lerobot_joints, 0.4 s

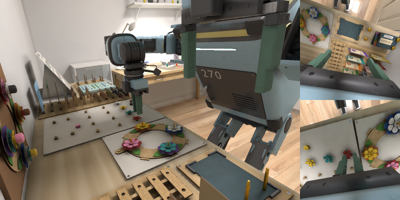R joints 125 38 -94 121 -89 86 -93, 423 -130 47, 0 1 -100, 8 100 1, 19. L joints 153 49 -99 100 -67 101 -128, 489 262 240, 0 0 -100, 0 100 0, 110. Torso joints 351. Base. Camera 713 424 298, -50 -80 -33, -83 55 -7
{"right_j1.pos": 124.6, "right_j2.pos": 37.6, "right_j3.pos": -94.3, "right_j4.pos": 120.6, "right_j5.pos": -88.6, "right_j6.pos": 86.4, "right_j7.pos": -92.7, "right_grip.pos": 17, "left_j1.pos": 152.6, "left_j2.pos": 48.6, "left_j3.pos": -99.3, "left_j4.pos": 100.0, "left_j5.pos": -66.9, "left_j6.pos": 100.7, "left_j7.pos": -128.0, "left_grip.pos": 100, "t1.pos": 351.2, "forward.pos": 0.0, "left.pos": 0.0, "turn_left.pos": 0.0}

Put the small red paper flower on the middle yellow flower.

{"right_j1.pos": 124.1, "right_j2.pos": 38.6, "right_j3.pos": -94.7, "right_j4.pos": 120.3, "right_j5.pos": -89.1, "right_j6.pos": 86.5, "right_j7.pos": -94.4, "right_grip.pos": 17, "left_j1.pos": 152.6, "left_j2.pos": 48.5, "left_j3.pos": -99.3, "left_j4.pos": 100.0, "left_j5.pos": -66.9, "left_j6.pos": 100.7, "left_j7.pos": -128.0, "left_grip.pos": 100, "t1.pos": 351.2, "forward.pos": -0.1, "left.pos": -0.2, "turn_left.pos": 0.0}
